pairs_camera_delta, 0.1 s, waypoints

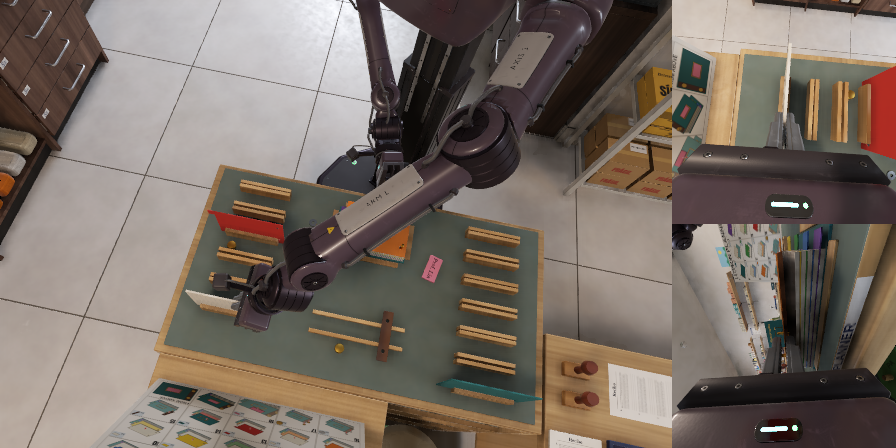R 127 -32 1042, 1 95 -32, -5 32 95, 7. L -188 154 885, -54 25 81, 20 -89 41, 3. Base. Camera 988, 6 -40 -91

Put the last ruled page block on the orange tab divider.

R: position x=-16 y=-38 z=+2 rotation rx=-0.3 ry=-0.1 rz=+0.1 grip=+2 | L: position x=+12 y=-26 z=-63 rotation rx=-0.2 ry=-0.1 rz=+0.0 grip=-3 | base forward=+0 left=+0 turn_left=+0.0
